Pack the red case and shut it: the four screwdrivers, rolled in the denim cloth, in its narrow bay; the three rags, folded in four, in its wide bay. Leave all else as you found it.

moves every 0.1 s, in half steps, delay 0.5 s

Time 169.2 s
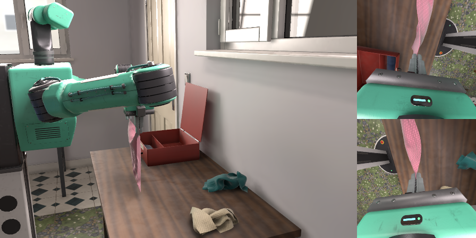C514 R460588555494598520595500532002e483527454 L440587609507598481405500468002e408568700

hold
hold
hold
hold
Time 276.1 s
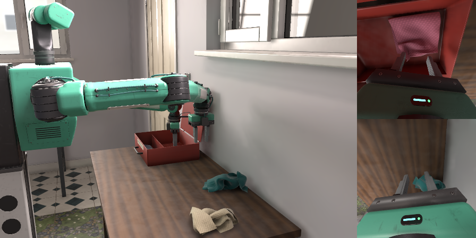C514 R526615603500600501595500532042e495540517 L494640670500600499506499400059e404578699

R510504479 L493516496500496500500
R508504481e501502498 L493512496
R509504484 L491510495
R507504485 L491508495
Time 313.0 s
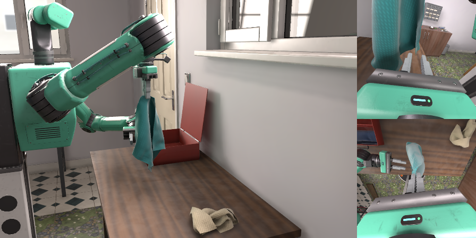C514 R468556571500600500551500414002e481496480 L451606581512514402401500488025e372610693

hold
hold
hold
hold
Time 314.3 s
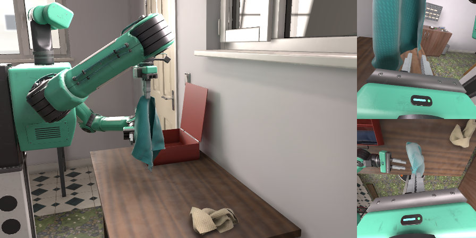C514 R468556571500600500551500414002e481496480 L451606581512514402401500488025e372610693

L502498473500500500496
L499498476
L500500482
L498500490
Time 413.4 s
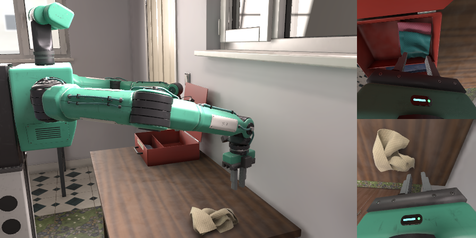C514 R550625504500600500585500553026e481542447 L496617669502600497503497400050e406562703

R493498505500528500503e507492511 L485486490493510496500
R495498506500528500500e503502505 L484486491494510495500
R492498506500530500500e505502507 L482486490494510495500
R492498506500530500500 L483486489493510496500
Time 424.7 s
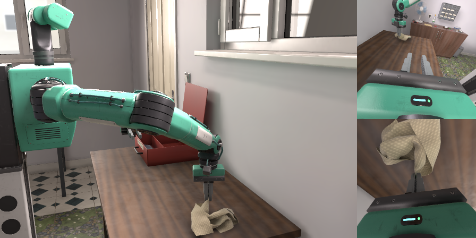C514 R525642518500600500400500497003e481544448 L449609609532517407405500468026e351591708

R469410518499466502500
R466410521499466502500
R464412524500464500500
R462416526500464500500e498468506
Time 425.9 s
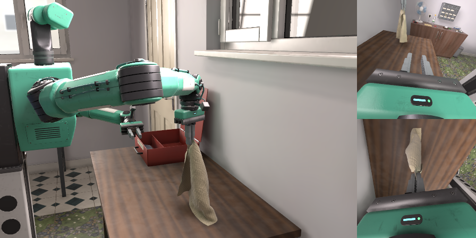C514 R509590529500600500428500430002e476524443 L449609609532517407405500468026e351590707

R454450542502464501500e509466536
R454456542502464501500
R455466541500464500500
R458472538500466500500
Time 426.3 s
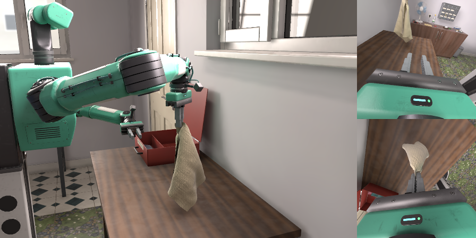C514 R499576537500600500450500413002e477518448 L449609609532517407405500468026e351590707

R462478536500468500500
R463484534500470500500
R462486533502472501500
R463488531502472501500
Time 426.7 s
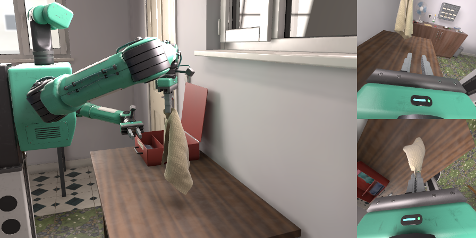C514 R489565547500600500478500403002e479511455 L449609609532517407405500468026e351590707

R466488531500472500500e509486536
R467490530500472500500e507486538
R468490528500474500500e507490535
R470492527500474500500
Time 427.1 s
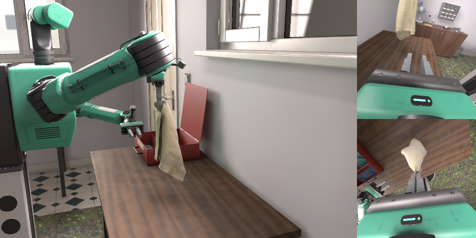C514 R480560556501600500503500400002e481508463 L449609609532517407405500468026e351590707

R471494525500476500500
R471496525502476501500
R472496524502476501500
R476498519500480500500
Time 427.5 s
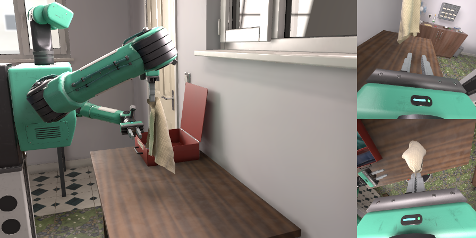C514 R473558563500600500524500403002e483505471 L449609609532517407405500468026e351590707

R485498511500488500500
hold
hold
hold
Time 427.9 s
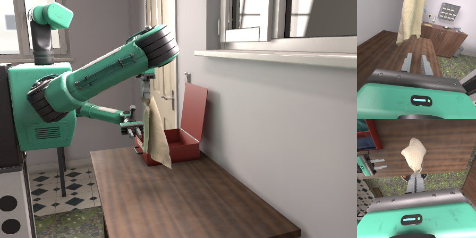C514 R466556570500600500542500409002e485504479 L449609609532517407405500468026e351590707

hold
hold
R500500494
hold
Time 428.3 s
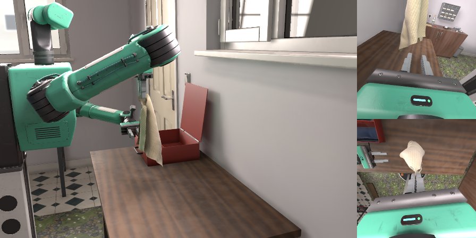C514 R463556573500600500551500414002e486503483 L449609610532517407405500468026e351590707

hold
hold
R498498499
hold
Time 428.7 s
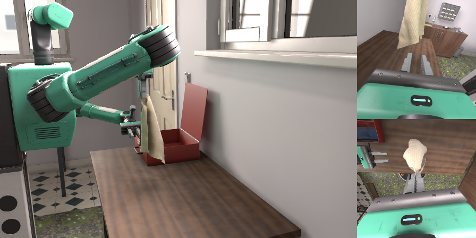C514 R463556573500600500551500414002e486503483 L449609609532517407405500468026e351590707

hold
hold
hold
hold
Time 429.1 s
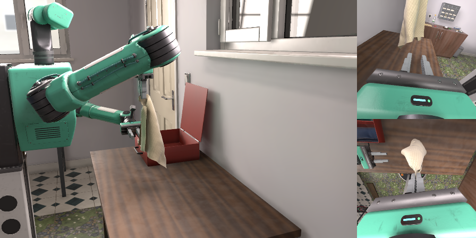C514 R464556572500600500551500414002e486504482 L449609609532517407405500468026e351590707

hold
hold
hold
hold
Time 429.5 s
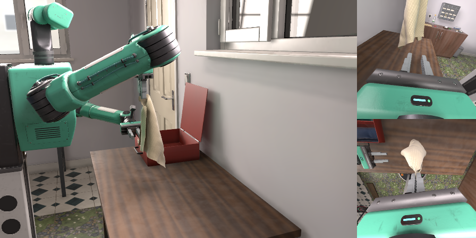C514 R464556572500600500551500414002e486504482 L449609609532517407405500468026e351590707

hold
hold
hold
hold
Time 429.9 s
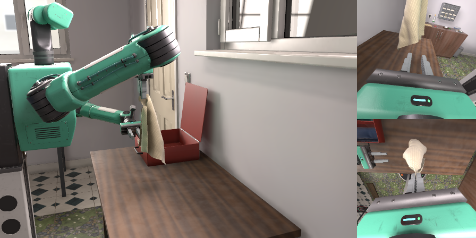C514 R464556572500600500551500414002e486504482 L449609609532517407405500468026e351590707

hold
hold
hold
hold
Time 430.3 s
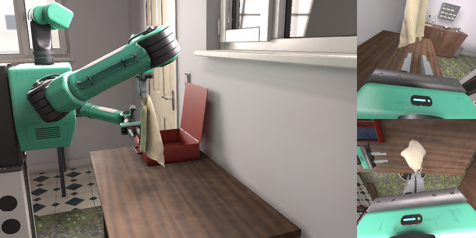C514 R464556572500600500551500414002e486504482 L449609609532517407405500468026e351590707

hold
hold
hold
hold
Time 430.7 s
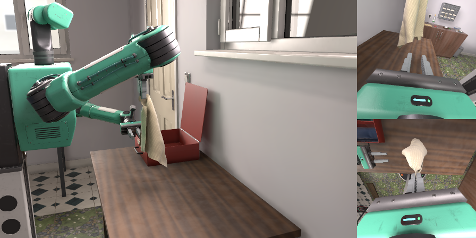C514 R464556572500600500551500414002e486504482 L449609609532517407405500468026e351590707

hold
hold
hold
hold
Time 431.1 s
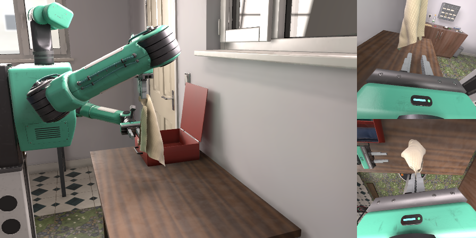C514 R464556572500600500551500414002e486504482 L449609609532517407405500468026e351590707

hold
hold
hold
hold
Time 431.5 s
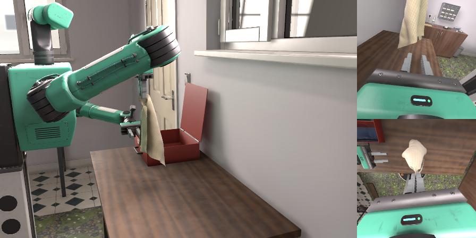C514 R464556572500600500551500414002e486504482 L449609609532517407405500468026e351590707

hold
R497498497500506500500 L498498493
R495498496500514500500 L498496490500498500500
R495498496501518498500 L498494487
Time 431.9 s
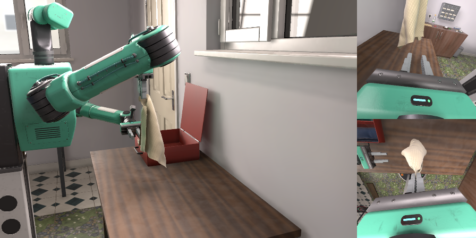C514 R464556572500600500551500414002e486504482 L449609609532517407405500468026e351590707

R497498495501522498500 L498494487500496500500
R495498493500524500500 L497494485
R494500495500526500500 L497494485500496500497
R494500495500530500500e493486499 L499494483498494499500
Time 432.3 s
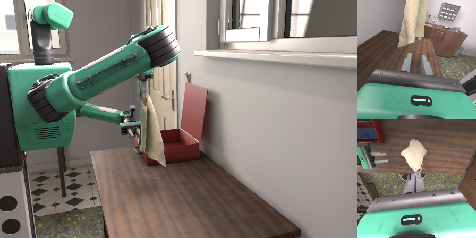C514 R464556572500600500549500413002e485503482 L449609609532517407405500468026e351591707

R494498495500532500500e491484498 L497494482498494499500
R494498495500532500500e491486498 L498494480500494500500
R494500495500534500500e494490498 L500492482500494500500
R494498495500536500500e494488498 L500494482500494500500
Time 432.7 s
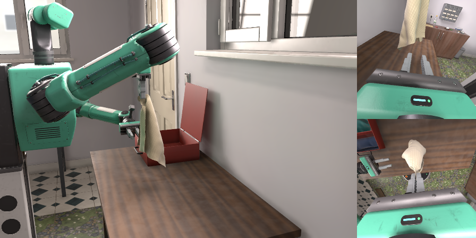C514 R463556572500600500535500406002e485502482 L448608607534517408406500465026e351591707

R494498495500538500500 L501496480500494500500
R492498494500538500500 L503494481500494497500
R492498494501536498500 L501494483498494499497
R493498496501536498500 L501494483500494500500
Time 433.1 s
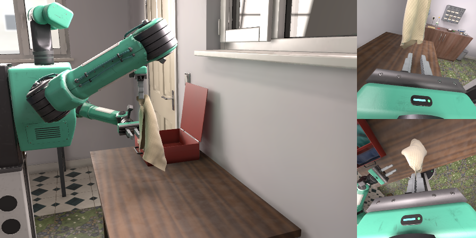C514 R462556571500600500511500401002e483499481 L448607603538516409408500461023e352591707

R493498496500538500500 L503494481500494500500
R494498495500536500500 L504494483500494500500
R494500495500536500500 L501496483500494500500
R494500495500534500500 L501496483498494499500
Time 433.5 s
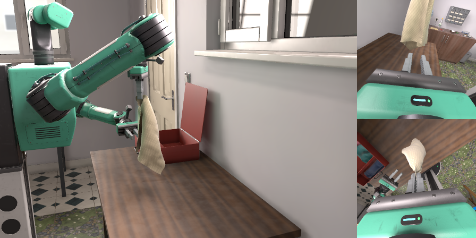C514 R461556570500600500482500402002e481496480 L449606599543516411410500457023e353591707

R494498495500532500500e488484498 L503496484498494499500e523488504
R495498496500530500500 L503496487500496500500e528482508
R495498496500528500500 L502496488501496498500
R495498496500526500500 L502496488500496500500
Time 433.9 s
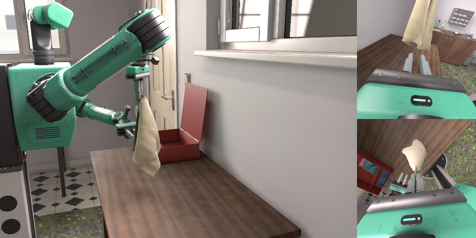C514 R460556570500600500456500410002e479493480 L450605596547515413412500452020e357590707

R495498496501522498500 L502496488500496500500
R495498496501518498500 L501496490
R495498496500516500500 L501496493500498500500e532466509
L500498494500498500500e525474505
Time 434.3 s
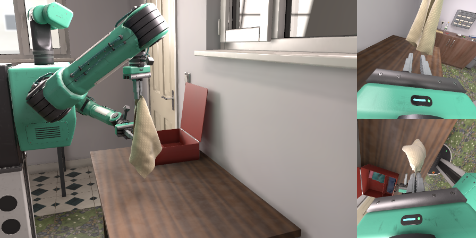C514 R459556569500600500435500424002e477489479 L451604593551514415414500449020e361588709

Le510492501
hold
hold
hold
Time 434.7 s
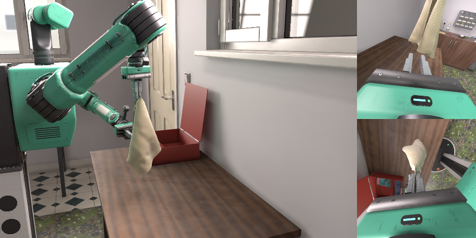C514 R458556569500600500422500437002e475487479 L451604591553514416415500447020e368581711

hold
L498498496e507496501
Le510492501
hold
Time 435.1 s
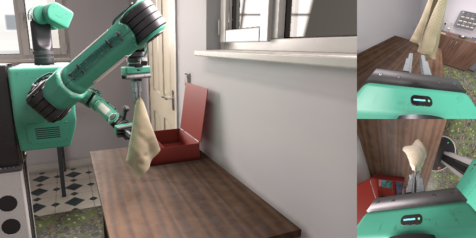C514 R458556569500600500420500440002e475487479 L452604591554514417416500446020e371578712

L498498496
hold
hold
hold
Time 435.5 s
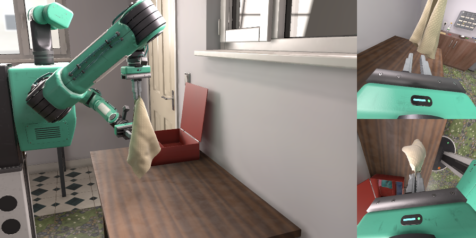C514 R458556569500600500420500440002e475487479 L451604591554514417416500446020e371577712

R498498499500502500500
hold
hold
hold
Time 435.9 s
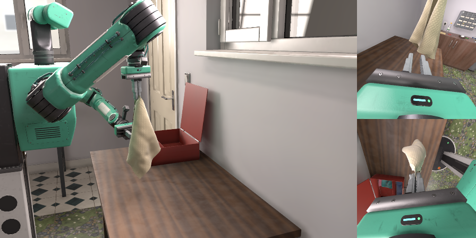C514 R458556569500600500420500440002e475487479 L451604591554514417416500446020e372576712

hold
hold
hold
hold
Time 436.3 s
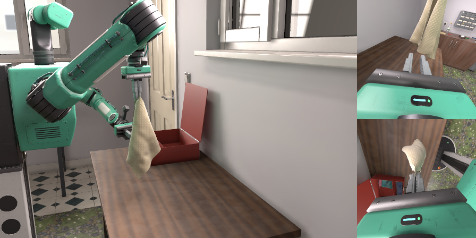C514 R458556569500600500420500440002e475487479 L451604591554514417416500446020e372576712

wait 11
L501498493500500500497
L507494477
R498500496 L515494463
L522496456
L524498450
L521496450
L518496457
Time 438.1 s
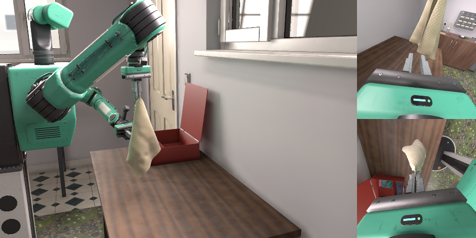C514 R458556569500600500420500440002e475487479 L452604590554514417416500446017e373576712

L516498466
L513500475
L511500478
L507502485
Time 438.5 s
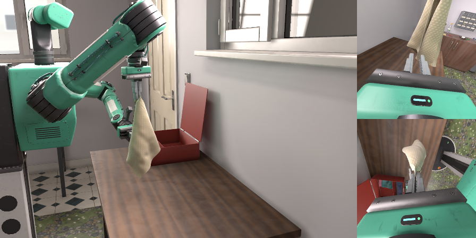C514 R458556569500600500420500440002e475487479 L457603580554514417416500446017e392568709

L502502491
L500500497
hold
hold
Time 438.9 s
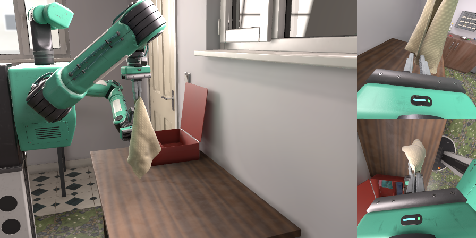C514 R458556569500600500420500440002e475487479 L461603573554514417416500446017e404566703

hold
R498498499
hold
L497500500
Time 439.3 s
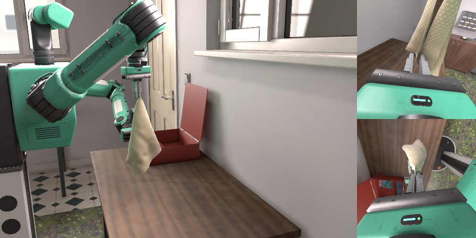C514 R458556569500600500420500440002e475487479 L462604572554514417416500446017e407566702

hold
hold
hold
hold
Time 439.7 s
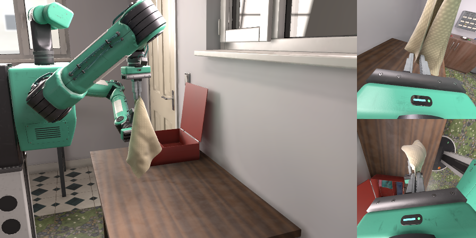C514 R458556569500600500420500440002e475487479 L462604572554514417416500446017e407566702

hold
hold
hold
hold
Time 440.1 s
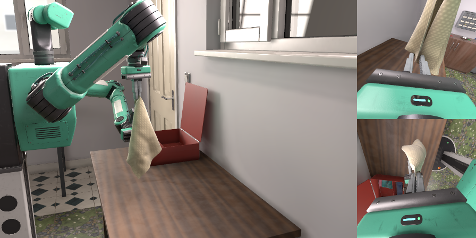C514 R458556569500600500420500440002e475487479 L462604572554514417416500446017e407566702

hold
hold
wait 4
L498498499498500499483
hold
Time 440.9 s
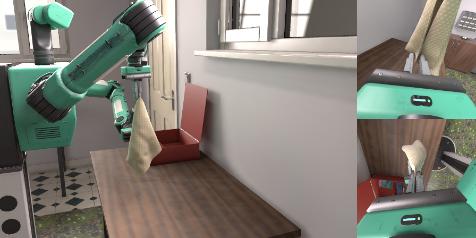C514 R458556569500600500420500440002e475487479 L462604572554514417416500446017e407566702

hold
hold
hold
hold
hold
